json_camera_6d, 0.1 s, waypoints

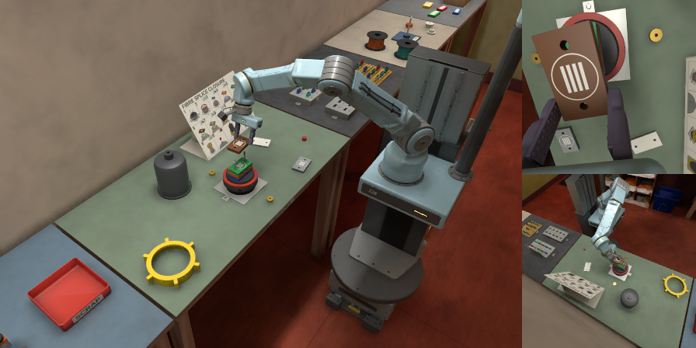R -82 -134 1448, -18 90 40, -85 -35 39, 49. Camera 1040, 0 -75 -66
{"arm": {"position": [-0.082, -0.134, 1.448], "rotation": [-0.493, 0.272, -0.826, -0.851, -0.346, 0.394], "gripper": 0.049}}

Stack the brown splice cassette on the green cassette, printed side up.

{"arm": {"position": [-0.080, -0.122, 1.441], "rotation": [-0.537, 0.254, -0.805, -0.821, -0.375, 0.430], "gripper": 0.041}}
